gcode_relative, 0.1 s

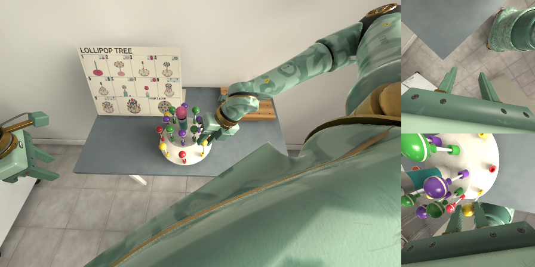R 306 -186 153, 14 44 -89, -34 -82 -46, 25. L 433 220 233, 0 0 -100, -100 -2 0, 48. Base. Head -33 60. Camera 103 -36 638, 42 -28 -86, -55 -83 0

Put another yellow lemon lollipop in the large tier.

T1 G91 G1 X0.1 Y0.0 Z0.0 A0.1 B0.2 C0.3 S0.3
